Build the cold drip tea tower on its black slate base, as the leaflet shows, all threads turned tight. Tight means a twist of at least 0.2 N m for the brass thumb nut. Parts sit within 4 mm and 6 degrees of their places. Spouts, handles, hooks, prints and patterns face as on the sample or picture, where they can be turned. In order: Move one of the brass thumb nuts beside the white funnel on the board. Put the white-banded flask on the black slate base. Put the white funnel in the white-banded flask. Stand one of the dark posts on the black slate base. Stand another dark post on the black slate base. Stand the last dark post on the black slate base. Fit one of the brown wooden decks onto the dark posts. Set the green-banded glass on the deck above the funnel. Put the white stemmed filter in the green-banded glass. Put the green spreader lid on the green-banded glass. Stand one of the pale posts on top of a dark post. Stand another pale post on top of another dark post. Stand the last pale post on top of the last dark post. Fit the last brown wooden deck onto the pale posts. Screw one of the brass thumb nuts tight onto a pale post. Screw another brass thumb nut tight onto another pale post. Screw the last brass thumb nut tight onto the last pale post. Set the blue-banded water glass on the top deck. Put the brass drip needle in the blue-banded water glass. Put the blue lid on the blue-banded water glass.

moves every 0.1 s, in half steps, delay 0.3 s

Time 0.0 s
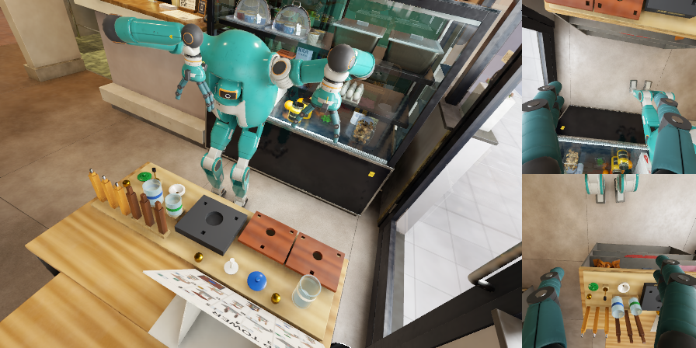C542 R452616476500600499594499466126t500425646i512574647m488574647e381569498 L564602427500600500406500534126t500575645i512426647m488426647e605563485

hold
R500492500 L500492500
R500476500499500502500e504500497 L501476503497500501500e501482503
R499458502497500501500e507494499 L501458503e504472502
R501446503497500501500e508478507 L501444503497500501500e504478493
R502450501e509472509 L502448501e502492483
R502456501500500500500e508470514 L502456501e502496483
R500456500e508466518 L500456500e500494484
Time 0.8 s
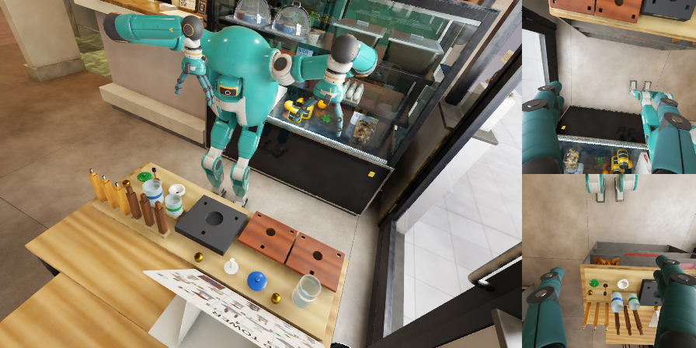C542 R452609476500600498594499466126t500425646i512574647m488574647e381568498 L564594427500600498406500534126t500575645i512426647m488426647e606559486

R500462500e509468521 L500462500500500500500e495492484
R498474499e510476524 L499474497e493492487
R499492497503500499500e509492521 L498494495504500497500e491494491
R499508497e504510509 L497508494e491502491
R498510499503500499500 L497510496
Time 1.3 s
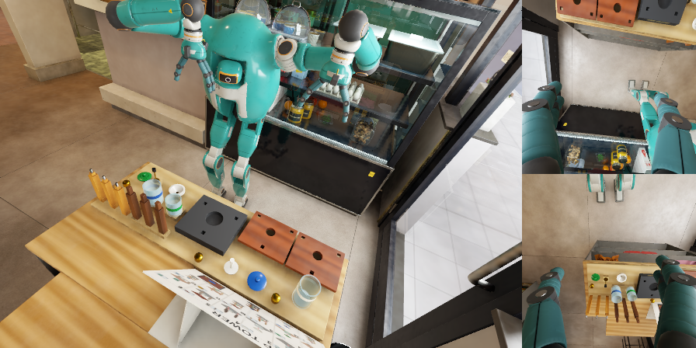C542 R452597477500600498594499466126t500425646i512574647m488574647e384559502 L564582427499600498406500534126t500575645i512426647m488426647e606557481

R498502499
hold
hold
L499498502500500500500 B501501500
B503504501
